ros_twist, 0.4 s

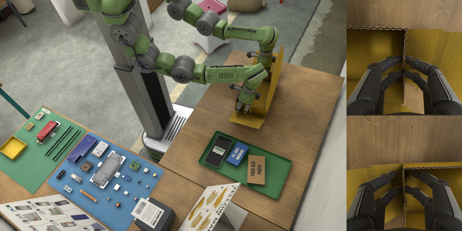R 545 -113 38, -17 0 -99, 1 100 0, 33, tips 18 -25 147, 18 24 147, -18 7 142, -18 -7 142. L 583 118 41, 1 0 -100, 0 100 0, 0, tips 18 5 145, 18 -9 145, -18 -7 142, -18 7 142. Base. Camera 738 -897 1128, -37 47 -80, 89 41 -17

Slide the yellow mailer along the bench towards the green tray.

right_twist: {linear: {x: 0.001, y: -0.002, z: -0.001}, angular: {x: 0.00, y: 0.00, z: 0.00}}
right_gripper: {position: 0.033}
right_thumb: {thumb_x: 0.000, thumb_y: 0.000, thumb_z: 0.000}
right_index: {index_x: 0.000, index_y: 0.000, index_z: 0.000}
right_middle: {middle_x: 0.000, middle_y: 0.000, middle_z: 0.000}
right_ring: {ring_x: 0.000, ring_y: 0.000, ring_z: 0.000}
left_twist: {linear: {x: 0.001, y: -0.002, z: 0.000}, angular: {x: 0.00, y: 0.00, z: 0.00}}
left_gripper: {position: 0.000}
left_thumb: {thumb_x: 0.000, thumb_y: 0.000, thumb_z: 0.000}
left_index: {index_x: 0.000, index_y: 0.000, index_z: 0.000}
left_middle: {middle_x: 0.000, middle_y: 0.000, middle_z: 0.000}
left_ring: {ring_x: 0.000, ring_y: 0.000, ring_z: 0.000}
cmd_vel: {linear: {x: 0.140, y: -0.072}, angular: {z: 0.101}}
